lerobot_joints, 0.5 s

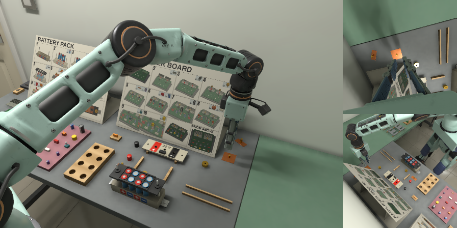R joints -12 69 -40 53 40 69 48, 689 -50 88, -2 0 -100, -93 -36 1, 22. Torso joints 395. Base. Camera 81 -350 675, 58 55 -59, 70 -72 2
{"j1.pos": -12.0, "j2.pos": 69.3, "j3.pos": -39.6, "j4.pos": 53.2, "j5.pos": 39.7, "j6.pos": 69.4, "j7.pos": 48.0, "grip.pos": 16, "t1.pos": 394.6, "forward.pos": 0.0, "left.pos": 0.0, "turn_left.pos": 0.0}

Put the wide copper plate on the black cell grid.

{"j1.pos": -9.8, "j2.pos": 74.5, "j3.pos": -38.1, "j4.pos": 48.3, "j5.pos": 40.5, "j6.pos": 67.3, "j7.pos": 48.9, "grip.pos": 16, "t1.pos": 394.6, "forward.pos": 0.0, "left.pos": 0.0, "turn_left.pos": 0.0}
